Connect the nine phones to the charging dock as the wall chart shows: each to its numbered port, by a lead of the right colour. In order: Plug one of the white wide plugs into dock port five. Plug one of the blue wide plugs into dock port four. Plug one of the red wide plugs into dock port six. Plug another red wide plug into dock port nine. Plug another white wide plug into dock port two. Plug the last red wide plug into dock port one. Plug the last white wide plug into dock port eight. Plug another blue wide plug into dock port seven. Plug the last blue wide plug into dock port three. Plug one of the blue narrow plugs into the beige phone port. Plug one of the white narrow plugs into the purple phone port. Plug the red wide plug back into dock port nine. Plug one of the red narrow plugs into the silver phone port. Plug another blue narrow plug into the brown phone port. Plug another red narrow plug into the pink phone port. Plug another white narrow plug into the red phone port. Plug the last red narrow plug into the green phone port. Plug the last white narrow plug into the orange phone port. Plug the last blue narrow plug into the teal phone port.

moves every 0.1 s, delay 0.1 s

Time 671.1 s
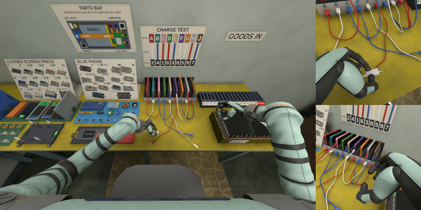C552 R575608323443582501503500600014t514521591i514558592m505537562e613611237 L500643315565566464505448415003t515472590i516452591m506462553e416618264 E500549

L484491515490485497500
L487491516490485496500e500498504
L489491517491485496500
L491492518491485496500
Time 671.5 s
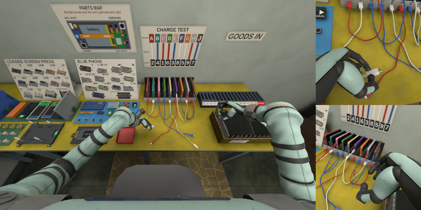C552 R575608323443582501503500600014t514521591i514558592m505537562e613611237 L495639321575559469519437425003t515472590i516452591m506462553e415616265 E500549

L493492519491485495500
L495491520492485494500t501491496
L496492520493485493500t501489495i501510494
L496493520493484493500t501488494i501512493
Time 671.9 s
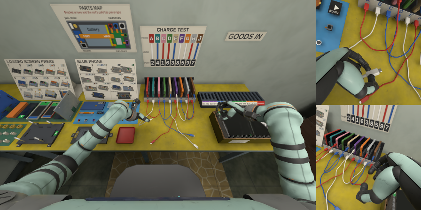C552 R575608323443582501503500600014t514521591i514558592m505537562e613611237 L492636331586547482529424442003t515472590i516451591m506462553e416615269 E500549

L496493520493484493500t502486493i503513492
L496493520493485492500t502484492i503514490
L496495519494485492500t502483491i502516489
L496496520495485492500
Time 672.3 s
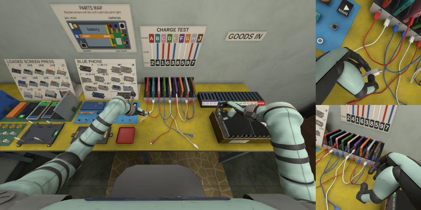C552 R575608323443582501503500600014t514521591i514558592m505537562e613611237 L491633340593537496532416457003t515472590i515452592m506462553e418615271 E500549

L496497520495485491500e511505500
L497498520496484490500
L496500520497484490500
L496502520497485491500
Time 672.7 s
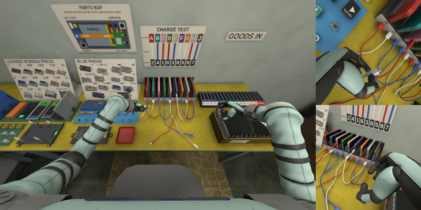C552 R575608323443582501503500600014t514521591i514558592m505537562e613611237 L490632351596523518527408472003t516472590i515452592m506462553e423617271 E500549

L497505520497485490500
L497507519498484490500
L497508518499484490500
L498507518499485490500
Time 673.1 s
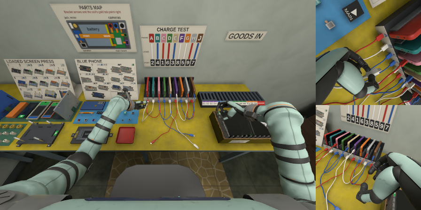C552 R575608323443582501503500600014t514521591i514558592m505537562e613611237 L488634360592511536519404481003t516472590i515452592m506462553e428618270 E500549

L499507519500484490500
L499507520500484490500e509500502
L499507520501486491500e506498506
L499506520501489493500
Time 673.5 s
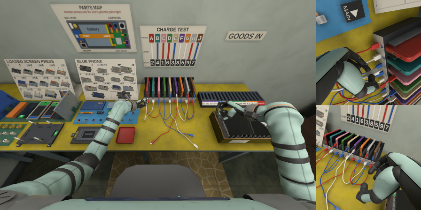C552 R575608323443582501503500600014t514521591i514558592m505537562e613611237 L488637370582498557508401485003t516472590i515452592m506462553e433620270 E500549

L500504517501494496500
L500502514
L499501508500499500500t501484491i503514490
Lt500489494i502511493m500500499
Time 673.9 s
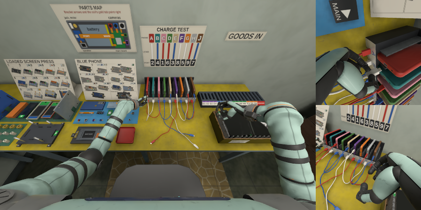C552 R575608323443582501503500600014t514521591i514558592m505537562e613611237 L488640378576492565503401484003t516472590i515452592m506462553e437618274 E500549

Lt500492496i501507495
Li500508495
Lt501493497
hold
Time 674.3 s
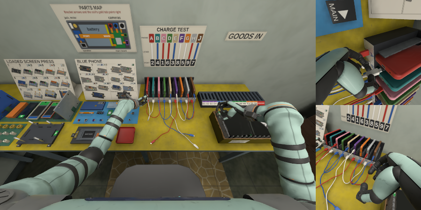C552 R575608323443582501503500600014t514521591i514558592m505537562e613611237 L487640379575492565503401485003t515472590i516451592m506462552e437618275 E500549

hold
L499499501500500499500
L499500504500499498500e497496506
L500499506500499498500e495495508
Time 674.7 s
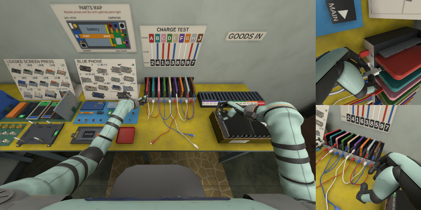C552 R575608323443582501503500600014t514521591i514558592m505537562e613611237 L487640379575492565502401485003t515472590i515451591m506462552e437618275 E500549

L499499505e496495508
L500499502e498496505
L501498501m500500501
L501499501t501490495i502510494
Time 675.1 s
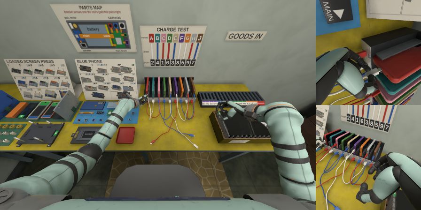C552 R575608323443582501503500600014t514521591i514558592m505537562e613611237 L488640381575491566501401485003t515472590i515451591m506462552e435616278 E500549

L501501501t502488494i503511493
L500501500499501500500t502486493i503513492
L499501500498502500500t502484492i503514491
L497500500494504500500t503483490i504516489
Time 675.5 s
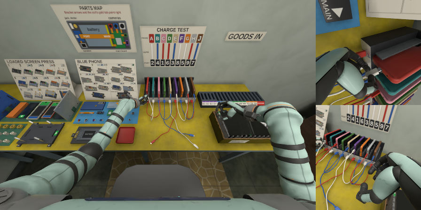C552 R575608323443582501503500600014t514521591i514558592m505537562e612611237 L488641382575491566501401485003t514472590i515451591m506462553e436615278 E500549

L497497500490507501500
L497495501488509501500e498488517
L496495501489509500500
hold
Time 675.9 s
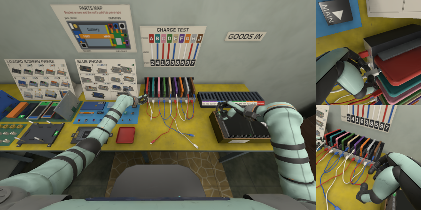C552 R575608323443582501503500600014t514521591i514558592m505537562e613611237 L488641382581499559501400498003t514472590i515451591m506462553e434612284 E500549

L498497501501500500500
hold
L499497501501499500500
hold
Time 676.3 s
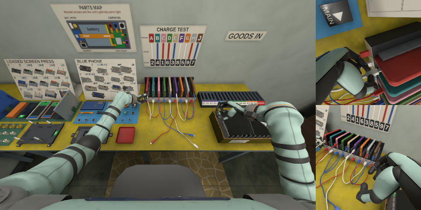C552 R575608323443582501503500600014t514521591i514558592m505537562e613611237 L487640381583501556501400501003t514472590i515451591m506462553e434611285 E500549

hold
hold
hold
Lt504477485i505521483
L498498503498500500500t505475483i506522481
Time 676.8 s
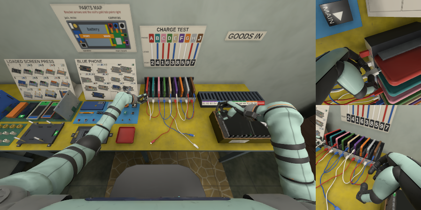C552 R575608323443582501503500600014t514521591i514558592m505537562e613611237 L487640381582501557501400501003t514472590i515451591m506462553e434611285 E500549

L497498504496500500500t505474482i506523480
L496498505495500500500i506524480
L496498506495500500500
hold
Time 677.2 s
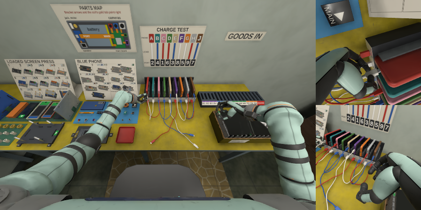C552 R575608323443582501503500600014t514521591i514558592m505537562e613611238 L487640383582505556501400507003t513472590i515451592m506462553e434608288 E500549

hold
hold
hold
L499498504500500499500
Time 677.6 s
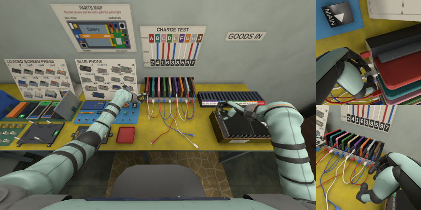C552 R575608323443582501503500600014t514521591i514558592m505537562e613611238 L486640383582506556501400508003t512472591i515451592m506462553e434608288 E500549

L499499505
L499498505500500499500
L499498505
hold
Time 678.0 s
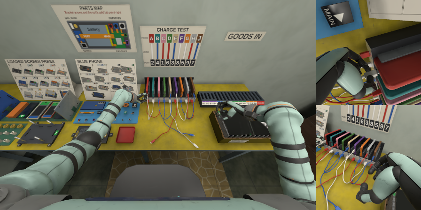C552 R575608323443582502503500600014t514521591i514558592m505537562e613611238 L486640383583505556500400508002t512472590i515451592m506462553e434608289 E500549

hold
hold
Lt508474481
hold
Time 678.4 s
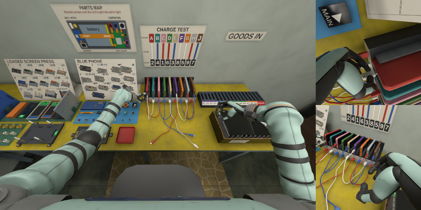C552 R575608323443582501503500600014t514521591i514558592m505537562e613611238 L486640384583505556500400508002t512472591i515452592m506462553e435608289 E500549

hold
hold
hold
L499499503
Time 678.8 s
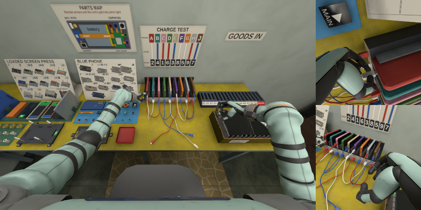C552 R575608323443582501503500600014t514521591i514558592m505537562e613611238 L486640384583505556500400508002t512472591i515451592m506462553e435608289 E500549

L499499504500500499500
hold
hold
hold
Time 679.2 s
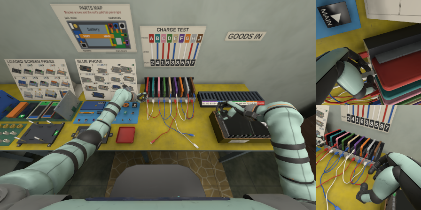C552 R575608323443582501503500600014t514521591i514558592m505537562e613611238 L486640384583504556499400508003t513472591i515451592m506462553e435607289 E500549

hold
hold
Lt508474481
hold
hold
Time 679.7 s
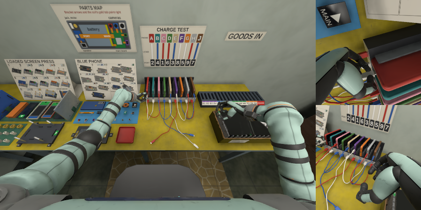C552 R575608323443582501503500600014t514521591i514558592m505537562e613611238 L486640384583504556499400508003t513472591i515452592m506462553e435607289 E500549

hold
L499499501t508476483i506522482
L499499500t504488494i502511493
Lt499500500i500500501
